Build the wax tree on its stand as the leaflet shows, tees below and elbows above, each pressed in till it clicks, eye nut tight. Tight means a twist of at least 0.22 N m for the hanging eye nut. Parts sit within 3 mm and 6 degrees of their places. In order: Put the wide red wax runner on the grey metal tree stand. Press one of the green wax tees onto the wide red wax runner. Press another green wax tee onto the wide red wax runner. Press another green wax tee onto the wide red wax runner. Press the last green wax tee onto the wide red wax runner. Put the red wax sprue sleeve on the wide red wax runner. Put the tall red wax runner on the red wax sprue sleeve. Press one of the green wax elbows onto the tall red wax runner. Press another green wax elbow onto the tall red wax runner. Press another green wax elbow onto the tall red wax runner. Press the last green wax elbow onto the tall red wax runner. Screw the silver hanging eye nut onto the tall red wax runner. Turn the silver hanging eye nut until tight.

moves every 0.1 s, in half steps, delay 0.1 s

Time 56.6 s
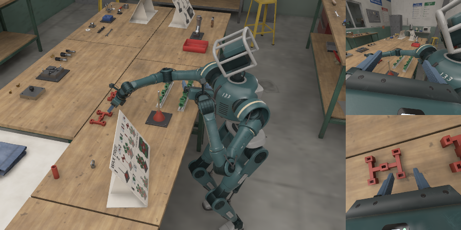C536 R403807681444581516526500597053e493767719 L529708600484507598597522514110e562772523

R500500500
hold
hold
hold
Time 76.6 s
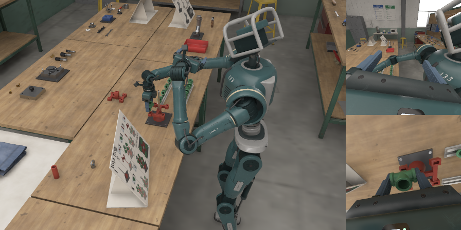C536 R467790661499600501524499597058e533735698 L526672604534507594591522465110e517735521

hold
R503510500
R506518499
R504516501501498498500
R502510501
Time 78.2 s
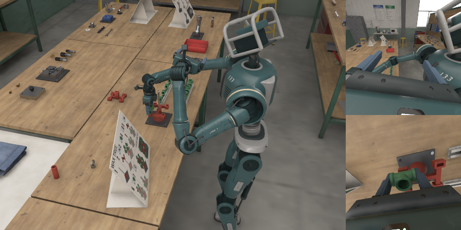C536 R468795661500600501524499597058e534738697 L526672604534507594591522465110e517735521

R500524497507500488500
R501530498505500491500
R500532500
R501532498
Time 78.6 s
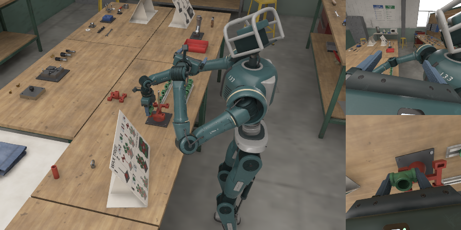C536 R467797661507600506523493597058e530736690 L527672604534507594591522465110e517735521

R503532500
R503530500
R503516500497500503500
R503502500495500506500
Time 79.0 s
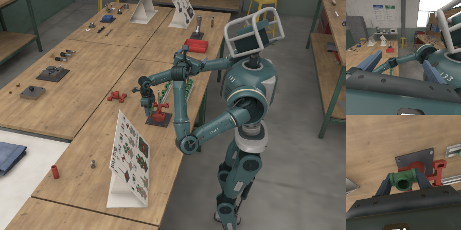C536 R467797661509599507523492597058e530736689 L527672604534507594591522465110e517736521

R503490500491500511500
R504484501490500515500
R503484500494500511500
hold
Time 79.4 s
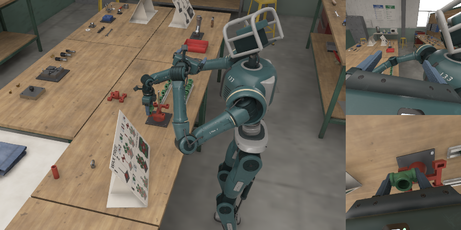C536 R468796661501600502523498597058e533737696 L526672604534507594591522465110e517735521

hold
hold
hold
R502506501500502500512
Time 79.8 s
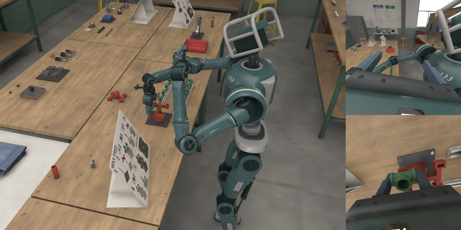C536 R468795661499600501523499597058e534737697 L526672604534507594591522465110e517735521

R502512501
R502510501
R500504500
hold
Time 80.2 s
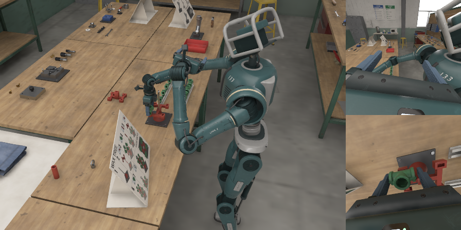C536 R468796661499600501524499597070e534738697 L526672604534507594591522465110e517735521

R500498500
R500478500
R500454500
R499438504
R497432516502500504500
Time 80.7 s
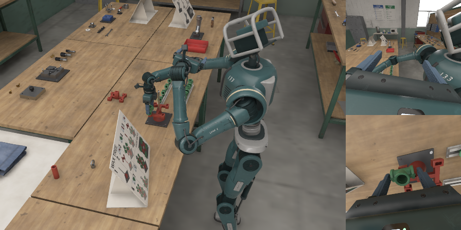C536 R468793661499600501524499597070e533736698 L526672604534507594591522465110e517735521

R499436548502500510500
R504448581503500513500
R514466602503500515500
R528482611503500515500
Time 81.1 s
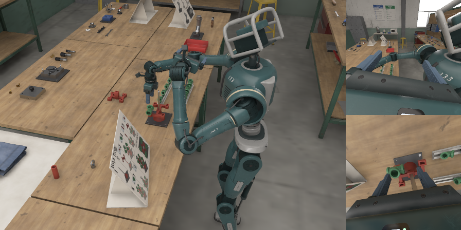C536 R468778671493600502524499597070e537730707 L526672604534507594591522465110e517735521

R548496609504500517500
R561506599504500517500
R574518589504500517500
R582526580504502517500
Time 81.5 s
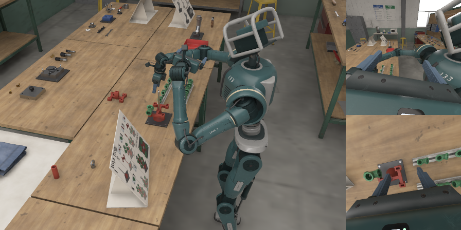C536 R478776695480598506524499597070e555730727 L526672604534507594591522465110e517735521

R589532568504502517500
R594536559503500515500
R596542553503500515500
R596546550504500517500
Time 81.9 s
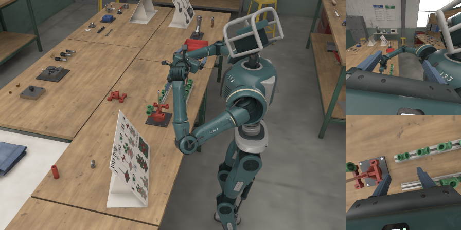C536 R494782709469595509525499597070e581727740 L526672604534507594591522465110e517735521

R594550546504502517500
R587552543504502517500
R567544535503500515500
R545530524502500510500
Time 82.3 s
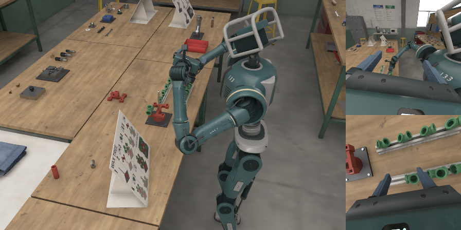C536 R518793720456589513526499597070e605716744 L526672604534507594591522465110e517735521

R523516513
R507506504
R500502500500500500500
hold
